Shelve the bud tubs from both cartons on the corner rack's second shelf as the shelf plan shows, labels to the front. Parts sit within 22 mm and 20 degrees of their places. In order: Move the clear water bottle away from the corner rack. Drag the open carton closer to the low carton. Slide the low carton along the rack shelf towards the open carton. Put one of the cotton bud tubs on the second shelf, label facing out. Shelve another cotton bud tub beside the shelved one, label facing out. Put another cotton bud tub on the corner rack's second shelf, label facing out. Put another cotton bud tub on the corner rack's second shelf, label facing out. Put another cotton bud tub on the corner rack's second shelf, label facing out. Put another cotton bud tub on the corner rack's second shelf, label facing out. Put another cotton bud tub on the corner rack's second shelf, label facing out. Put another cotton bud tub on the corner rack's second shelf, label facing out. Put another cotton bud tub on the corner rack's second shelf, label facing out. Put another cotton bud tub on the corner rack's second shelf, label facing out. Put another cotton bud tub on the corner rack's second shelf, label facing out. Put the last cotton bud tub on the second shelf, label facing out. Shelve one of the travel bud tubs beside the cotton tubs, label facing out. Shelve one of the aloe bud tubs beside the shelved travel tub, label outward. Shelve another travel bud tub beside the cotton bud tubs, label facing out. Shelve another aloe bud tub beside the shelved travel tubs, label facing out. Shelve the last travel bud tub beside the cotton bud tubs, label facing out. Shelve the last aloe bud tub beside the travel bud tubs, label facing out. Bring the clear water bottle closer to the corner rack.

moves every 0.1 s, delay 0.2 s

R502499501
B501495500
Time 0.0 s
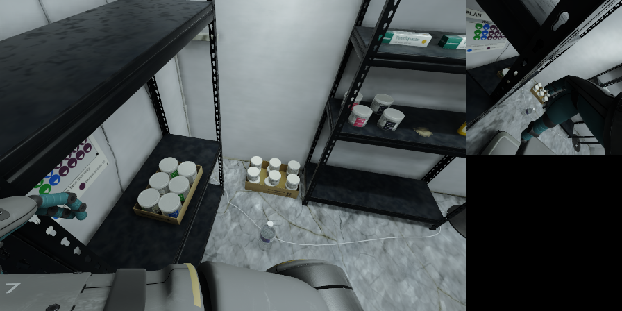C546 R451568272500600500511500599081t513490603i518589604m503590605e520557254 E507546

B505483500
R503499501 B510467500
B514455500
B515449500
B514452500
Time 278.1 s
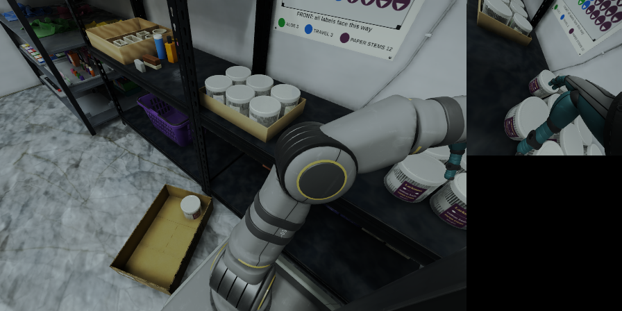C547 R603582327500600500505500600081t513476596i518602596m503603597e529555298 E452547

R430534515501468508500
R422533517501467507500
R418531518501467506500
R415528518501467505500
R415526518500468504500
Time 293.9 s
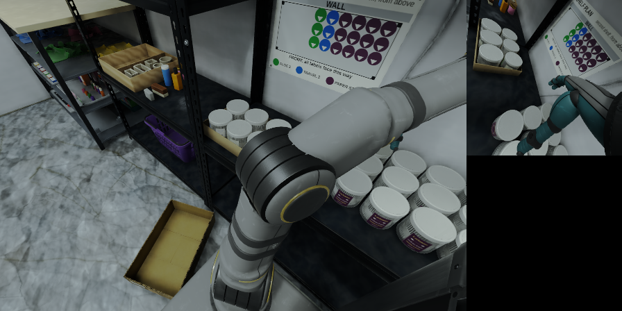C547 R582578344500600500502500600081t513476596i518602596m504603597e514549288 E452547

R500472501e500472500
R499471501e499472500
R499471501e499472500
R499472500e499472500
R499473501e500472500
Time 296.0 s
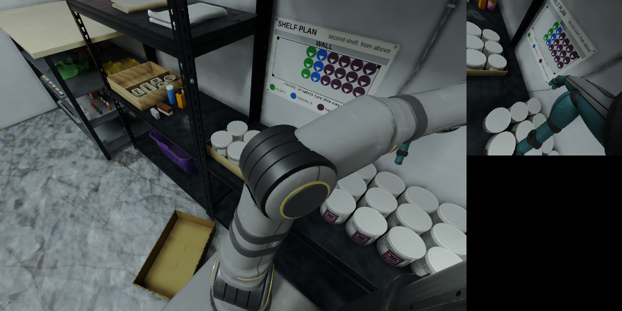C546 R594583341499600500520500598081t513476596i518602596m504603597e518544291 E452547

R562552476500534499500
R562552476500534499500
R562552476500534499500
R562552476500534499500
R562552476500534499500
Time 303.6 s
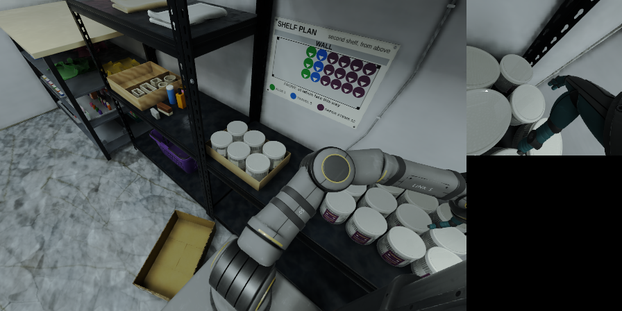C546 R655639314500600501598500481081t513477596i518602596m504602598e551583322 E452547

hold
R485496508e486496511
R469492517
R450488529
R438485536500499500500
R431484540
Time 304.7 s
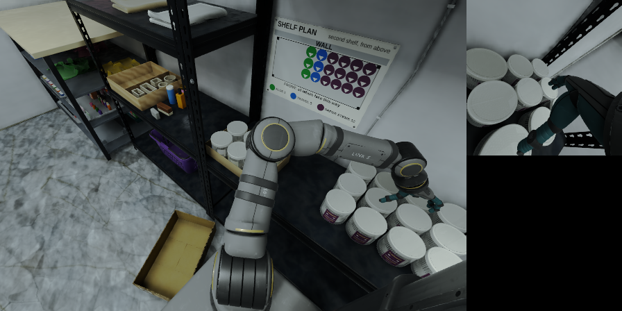C547 R622633334501600500598499481081t513477596i518602596m504603597e520575336 E452547

R424489543e430509498
R424492543500499501500e432513494
R424495544500498500500e435517490
R424498544e440520487
R424502544e445523485
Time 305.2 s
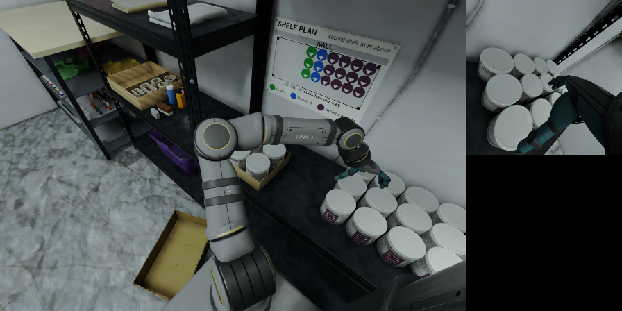C546 R594627349500600501599500483081t513477596i518602596m504603597e493574334 E452547

R425505543499499501500e451524484
R425508543
R425509543500499501500
R425511543500499500500
R426511543500499500500e473523485
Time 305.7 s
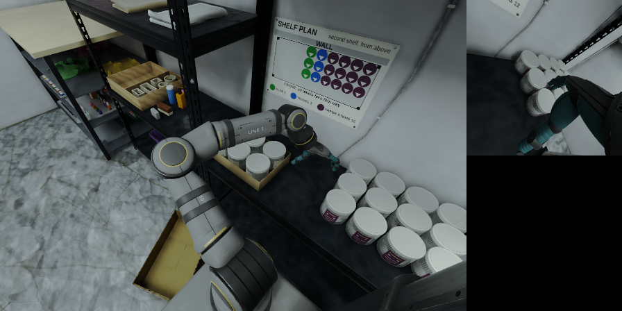C546 R564628366500600500599500485081t513477596i518602596m504603597e471583329 E452547

R427512542
R430512540500499501500
R439510534
R452507527500499501500
R470505517
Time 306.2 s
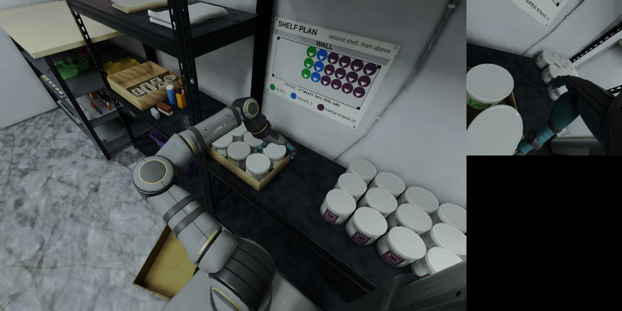C546 R536633382501600500599499486081t513477596i518602596m504603597e460592323 E452547

hold
R495501504
hold
hold
hold
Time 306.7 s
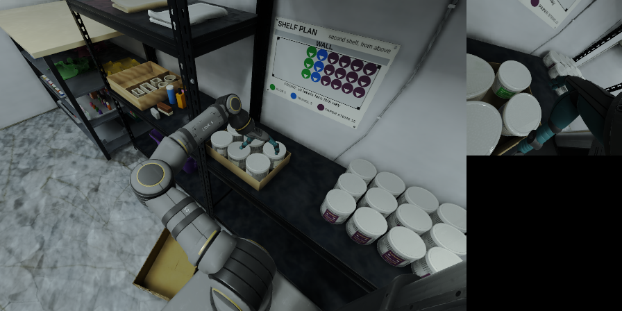C546 R526634388500600500599500487081t513477596i518602596m504603597e459594322 E452547

hold
hold
R501499500
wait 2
R501514500
R500529499e496515500
R500540499
R500541499
R500535500
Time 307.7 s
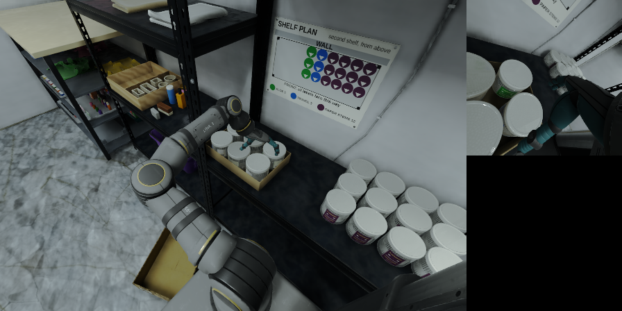C546 R526637388500600500599500487081t513477596i518602596m504603597e459595322 E452547

R500528500t500502502i500497502m500497502
R500518500t500505503i500494503m500495503
R501510500i500494504m500495504
Ri500496503m500495503
Ri500497502m500495503
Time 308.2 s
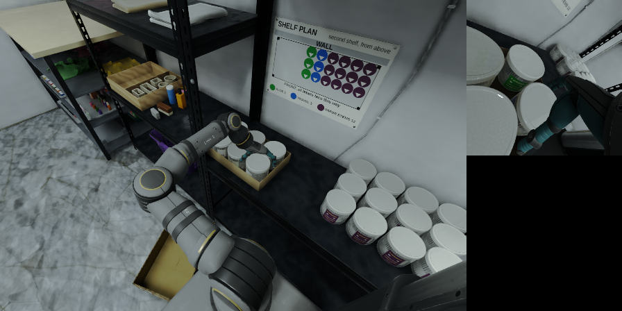C547 R525652390500600500599500486081t513478597i518600598m504600599e457602324 E452547

R500500500t500502501i500495503m500494503
Rt500502501i500494503m500495503
Rt500502502i500499500m500495502
Rt500503502i500501499m500495501
Rt500503502m500495501
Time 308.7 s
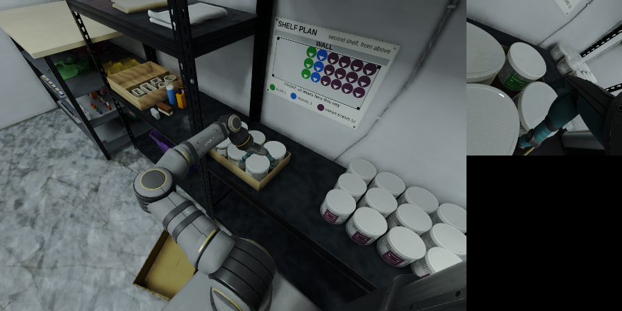C547 R525653390500600500599500486081t513483600i518594602m504592604e457603325 E452547

Rt500504502m500499500
Rt500507502i500497501m500497501
Rt500513504i500493503m500495501
Rt500517504i500490503m500492501
Rm500491501
R500497500t500516503i499492503m500491501
R500492500
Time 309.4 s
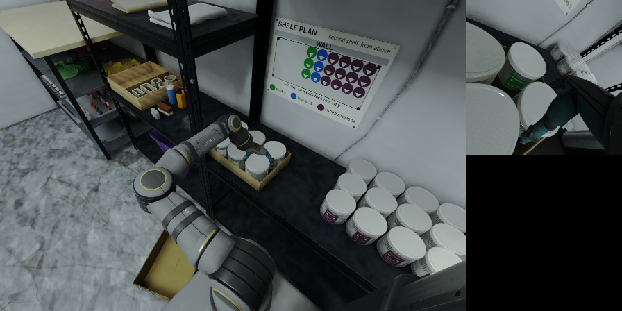C547 R525653390500600500599500486081t513488602i518591602m503589605e456603325 E452547

R500482500m500491501
R500471500t500513503i499490503m501490501
R500459500e502486499
R500448500
R500445500
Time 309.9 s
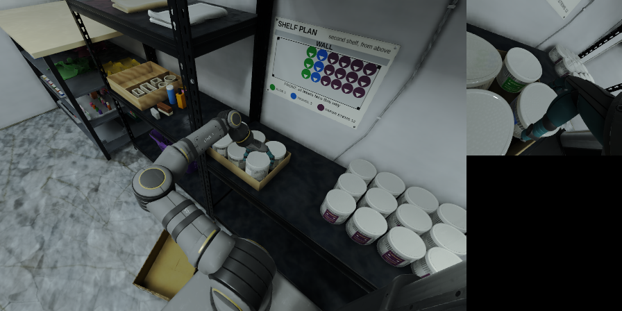C547 R525648390500600500599500486081t513489603i518592603m503589605e457601324 E452547

R500448500
R500460500
R500476500
hold
Rt498514502i499492502
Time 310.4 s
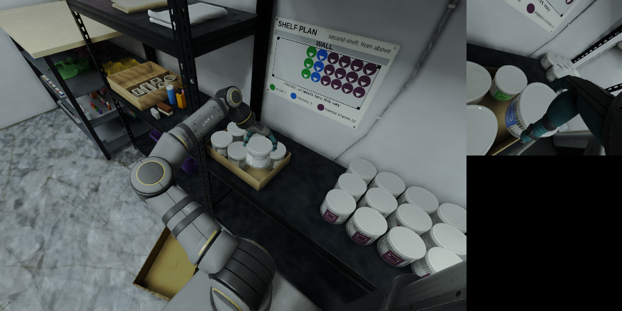C546 R526628388500600500599500487081t513488603i518591603m503589605e460591321 E452547

hold
hold
R516493507500490500500t498511502i499490503m502487501
R533486514499480501500e516485510
R549482520499471501500
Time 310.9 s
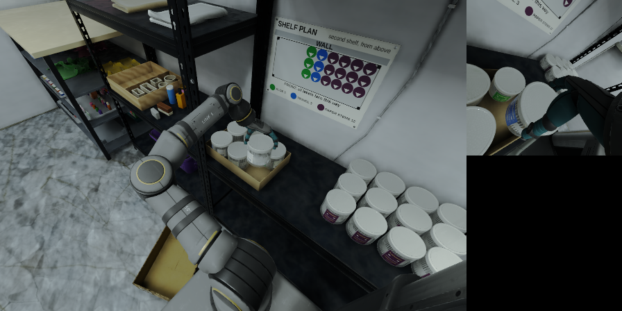C546 R526626388500600500599500487081t513491603i518593602m503591605e460590321 E452547

R557483522499467501500
R558488523500466501500
R559492522500466501500
R556497520501467501500
R554500518501468500500
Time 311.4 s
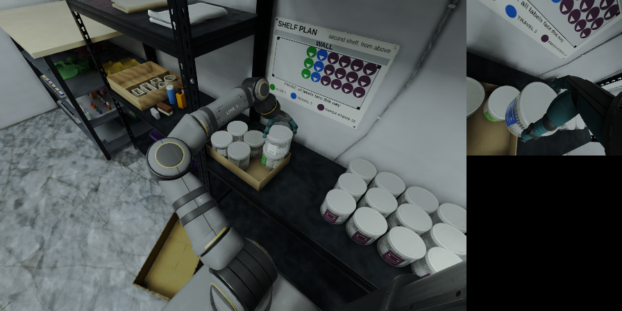C546 R545620395498600498597502526081t513490603i518592602m503590605e469581326 E452547

R550503516501469500500e549478509
R548505514501470500500e550482507
R544507511501471500500e551486506
R542509509501471500500
R539511506501471500500
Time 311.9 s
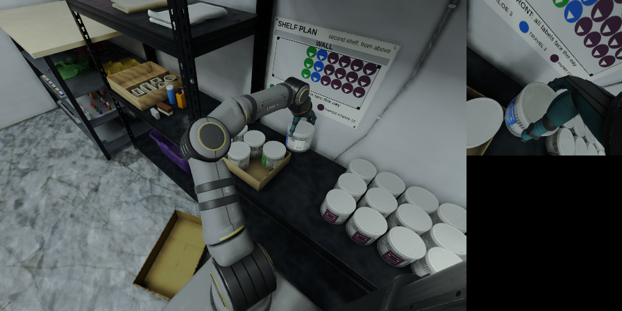C546 R565621402498600497577503563081t513490603i518592602m503590605e488571331 E452547

R537512503501471500500t498510502i499490503
R534513500502471500500
R532515496502471500500
R530518493502470499500
R529522489501470499500
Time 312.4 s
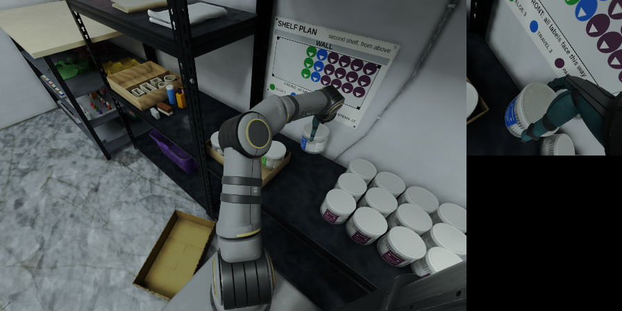C546 R580626404499600497547503588081t512489603i518591602m503590605e509568332 E452547

R527527485502468499500
R527532482502468500500
R531537482502471500500
R536540485502476500500
R537538491501484500500
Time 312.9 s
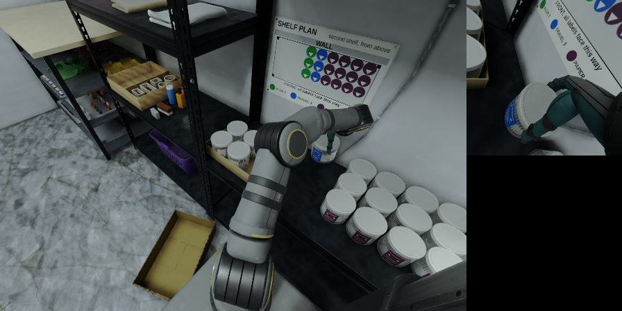C546 R591636399500600499507501600081t512489603i518591603m503589606e527572331 E452547

R534533497
R526526501
R517520502
R509512501
hold
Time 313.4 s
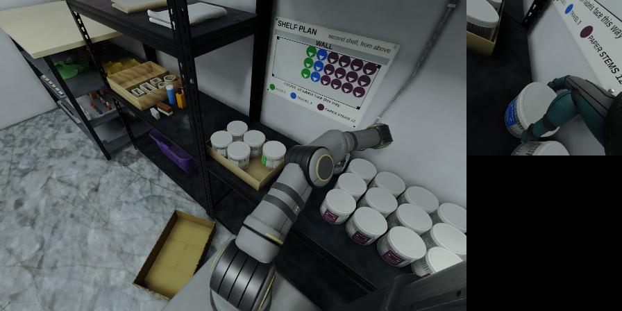C546 R604650397500600500489500599081t512489603i518591603m503589606e545587330 E452547

hold
hold
Rt500511502i498491503
hold
Rt500505502i499495502m501494501
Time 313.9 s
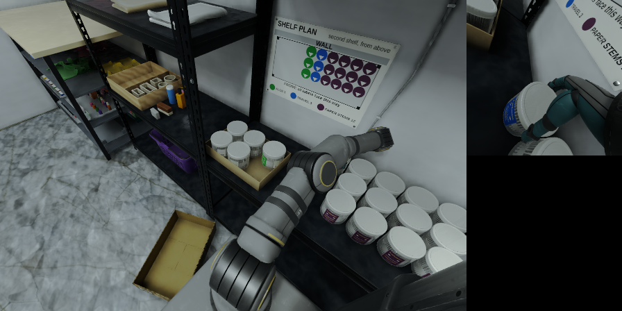C546 R606652397500600500489500599081t512489603i518591602m504589606e548591329 E452547

Rt499499500i501499500m500499500
Rt499500500i501500499m500501499
R500499500t500501501i500501499m500502499
Rt500501501i500502499m500503499
Rt500499500i500503499m500503499
Rt500493496i500510494m500509494
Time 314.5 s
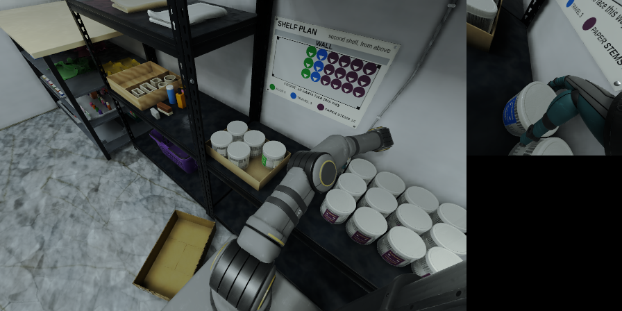C546 R606652397500600500489500599081t512485601i518593601m504592605e547591329 E452547

Rt500490493i500510493
R499494500t499495496i500507495m500505496
R499485500t501499499i500501499m500501499
R495475500t501500500i500500501m500501499
R489469499i500498501e486479503
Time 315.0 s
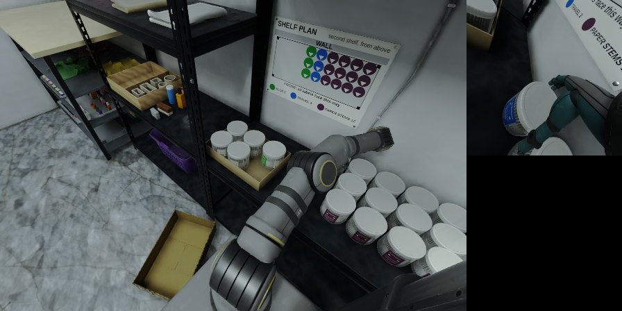C546 R606651397500600500489500599081t512478597i518603595m503600599e548591329 E452547

R483468499t500498498i500500501m500503498
R479471498
R481478498
hold
R493494499
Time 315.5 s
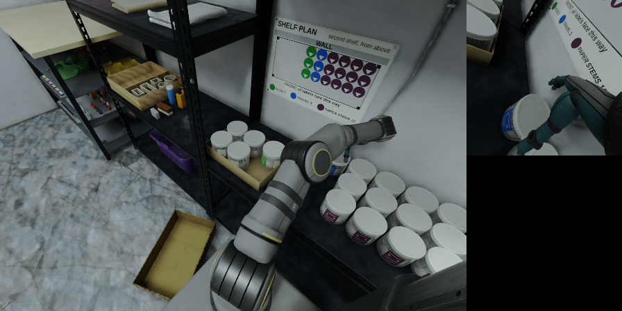C546 R602641396500600500489500599081t513477596i518603596m503603597e542584330 E452547

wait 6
R499499501
hold
hold
hold
R482491503500505500500
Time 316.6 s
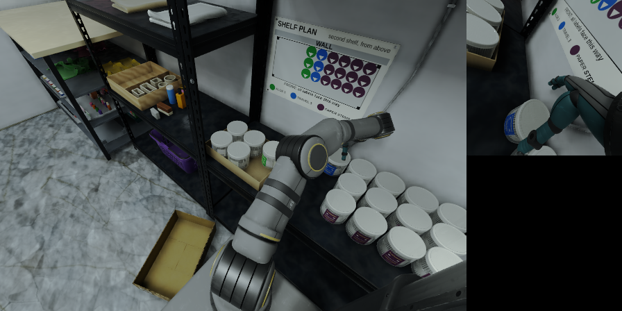C546 R599638396500600500489500599081t513476595i518603596m503603597e539580330 E452547

R464483506500511500500
R442476510500517500500
R429476511500521500500
R421481512500524500500e424459486
R417488512500525500500
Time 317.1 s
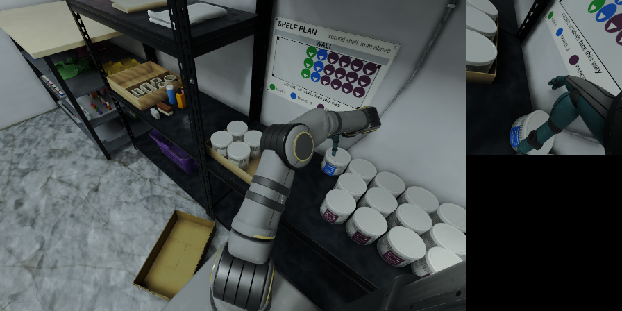C546 R588634398500600500501500600081t512476595i518603596m503603597e530572330 E452547

R416498512500526500500
R417506512500524500500
R426511511500521500500
R439513510500517500500
R460510507500511500500
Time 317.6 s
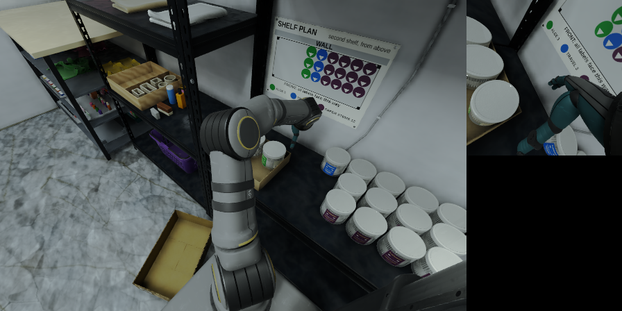C546 R560631402500600500531500595081t512476595i518603596m503603597e502559324 E452547

R479506504500506500500
hold
hold
R499500500
hold
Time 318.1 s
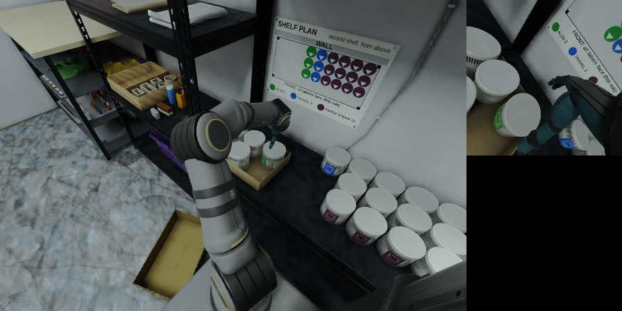C546 R544634405500600500546500589081t512476595i518603596m503603597e489561322 E452547

R499508500
R500521500e501506507
R500534500
R500540500
R500538500
R500532500
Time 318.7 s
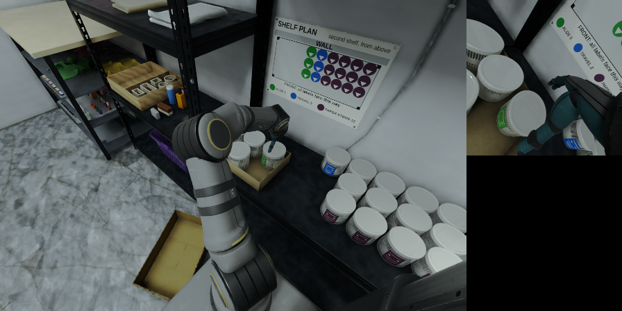C546 R544641405500600500546500589081t512476595i518603596m503603597e489562323 E452547

R500523500t500504503i500491505m500495503
R500514500t500505503
Ri500492505m500495504
Ri500494503m500496503
Rt500501501i500499500m500495503
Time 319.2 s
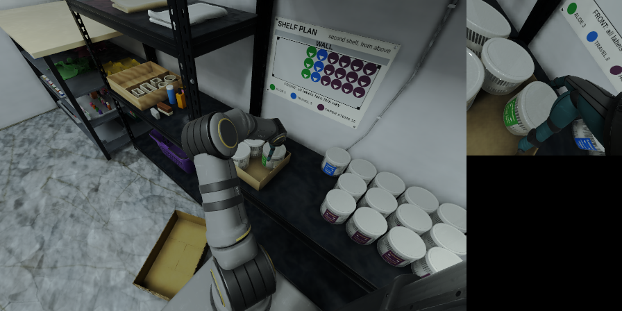C546 R544651405500600500546500589081t512480598i518596601m503599600e492565327 E452547

Rt500502501m500494503
Rt500503502i500502499m500495503
Rt500503502m500495502
Rt500504502m500495501
Rt500505503m500495501
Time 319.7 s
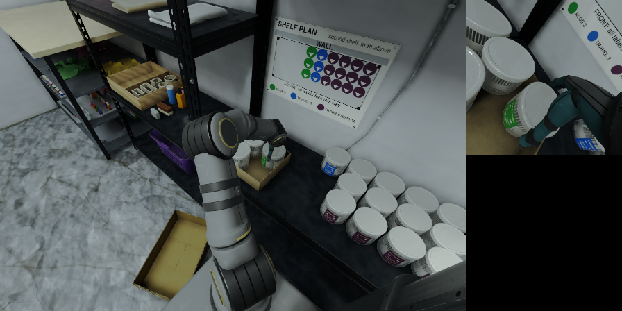C546 R544652405500600500546500589081t512484600i518595601m504592604e492565327 E452547

Rm500501500
Rt500506502i500495502m500497501
Rt500512503i500491503m500494501
Rt500516503i500489503m500491501
Rm500491501
Rt500514503i499492503m500491501
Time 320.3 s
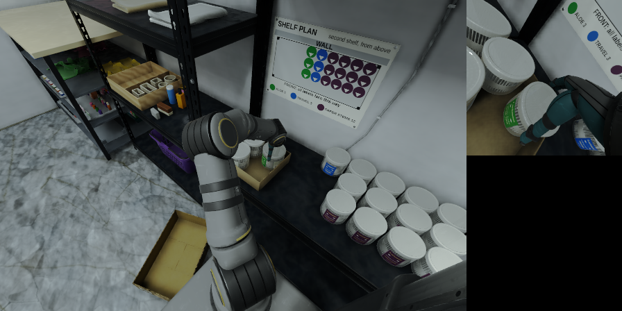C546 R544652405500600500546500589081t513488602i518592602m503589605e492565327 E452547

hold
R500501499
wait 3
R500495500
R500488500
R500477500
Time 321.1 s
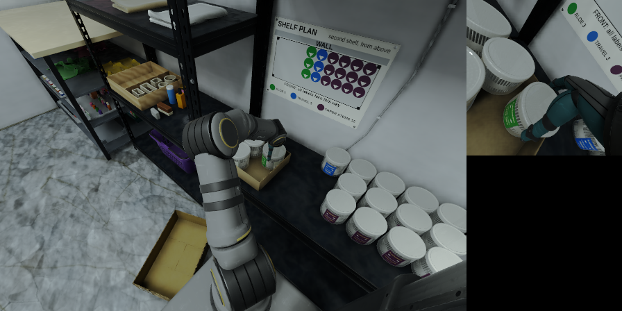C546 R544652405500600501546499589081t513489603i518592602m503589605e492565327 E452547

R499465500t498513502
R500453500
R500445500t498512502m502490501e488491486
R500446500
R500453500
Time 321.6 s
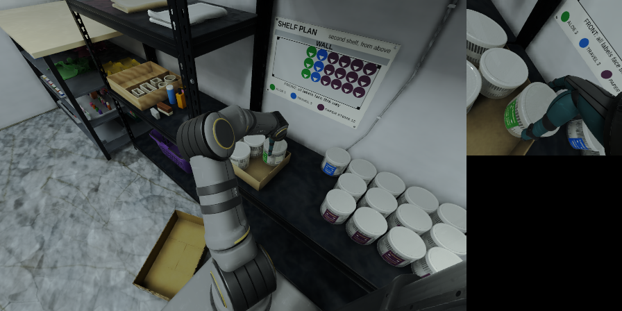C546 R544645405500600500546500589081t513490603i518592602m503590605e490563324 E452547

R499468500
R500483500t498510502i499489503m501488501
hold
hold
hold
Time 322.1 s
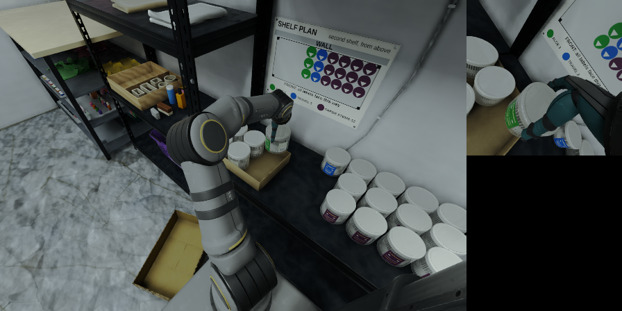C546 R544626405500600500546500589081t513490603i518593602m503590605e487560320 E452547

R514496505498494500500t499513502i499492502
R530493510498487500500
R547495514498482500500
R556500515499479499500
R562510513501480499500
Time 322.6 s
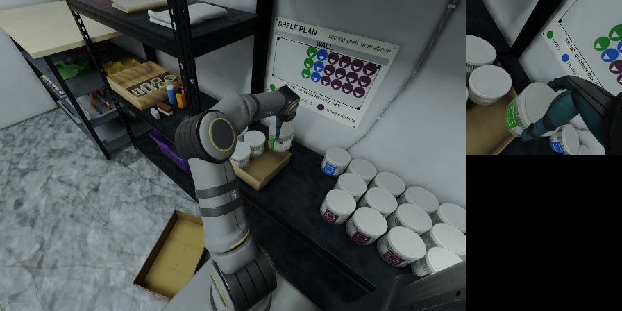C546 R549625406500600498539501592081t512491603i518592602m503590605e491560322 E452547

R565520512502480499500t498509501i498490503m501486501
R560535513502479500500
R551547514501477501500e563549523
R540552511501479501500e555550518
R532549506501484502500
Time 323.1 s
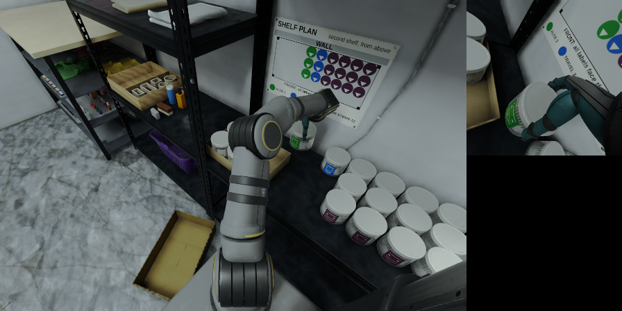C546 R572632412502600499512501599081t512491603i518592602m503591605e514568331 E452547

R528541500
R526532497501496501500
R521525496
R515518497
R508511498
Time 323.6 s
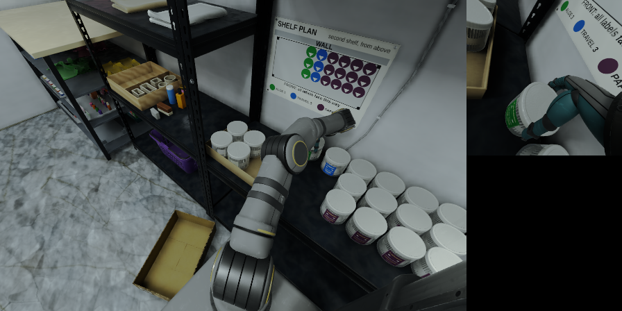C547 R584651415500600499495501600081t512491603i518592602m503591605e531587338 E452547

hold
R501502500
hold
R500501500
hold
Rt499504501i500495502m501493501
Rt500499500i500500501m500499500
R500500500i500501499m500501499
Rt500500501i500500499m500502499
Rt500500501i500501499m500502499
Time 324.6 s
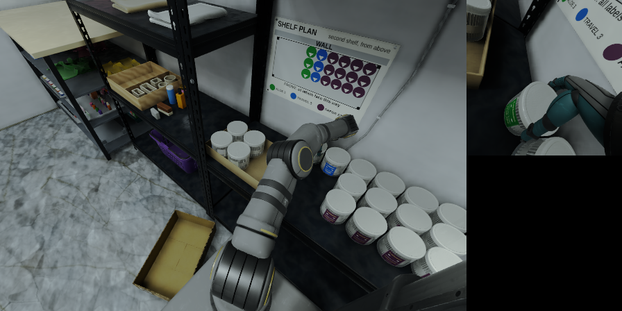C546 R588653413500600500494500600081t512488603i518595601m503592605e536589336 E452547

Rt500499500i500502498m500503498
Rt500493496i499510493m500508494
Rt499489493i500511492m500508494
R499494500t498492494i500507495m500504497
R499485500t500497498i500501500
R495475501t501500500m500501500
